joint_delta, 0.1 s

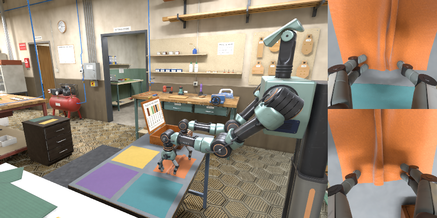R joints 31 -13 61 -7 -91 7, 576 -111 816, 2 7 -100, 100 -1 2, 90, tips 0 -58 145, 12 48 147, -12 49 146. L joints 35 -14 54 -7 -89 7, 591 96 817, 2 -7 -100, -100 1 -2, 66, tips 0 42 145, 12 -43 147, -12 -39 146. Torso joints 766. Base. Camera 191 1013 1458, 41 -88 -24, -91 -42 0

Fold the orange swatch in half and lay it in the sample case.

R504502487504505501489t500511501i500496500m500495501 L497501495501509499514t500507500i500497500m500489500 B500500500
